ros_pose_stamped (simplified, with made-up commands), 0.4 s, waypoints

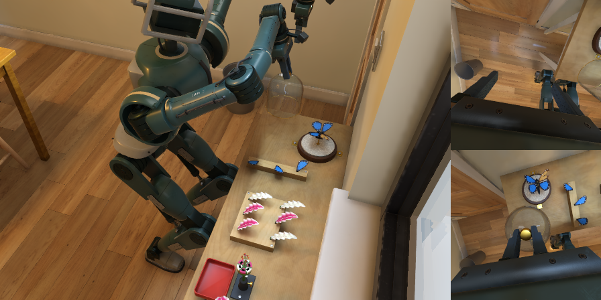R 372 150 246, 31 0 -95, 1 -100 0, 23. L 357 421 248, 0 0 -100, 0 -100 0, 110. Base. Camera 570 -1022 1084, -23 66 -72, 94 34 0
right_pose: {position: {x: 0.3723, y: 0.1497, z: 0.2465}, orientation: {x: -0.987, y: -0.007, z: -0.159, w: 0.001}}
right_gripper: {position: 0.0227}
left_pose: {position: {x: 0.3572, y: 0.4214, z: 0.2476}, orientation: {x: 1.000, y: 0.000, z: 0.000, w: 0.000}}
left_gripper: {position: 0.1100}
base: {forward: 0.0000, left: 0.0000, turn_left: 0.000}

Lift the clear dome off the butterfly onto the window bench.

right_pose: {position: {x: 0.3698, y: 0.1500, z: 0.1837}, orientation: {x: -0.988, y: -0.007, z: -0.157, w: 0.001}}
right_gripper: {position: 0.0000}
left_pose: {position: {x: 0.3572, y: 0.4213, z: 0.2477}, orientation: {x: 1.000, y: 0.000, z: 0.000, w: 0.000}}
base: {forward: -0.0001, left: -0.0001, turn_left: 0.000}
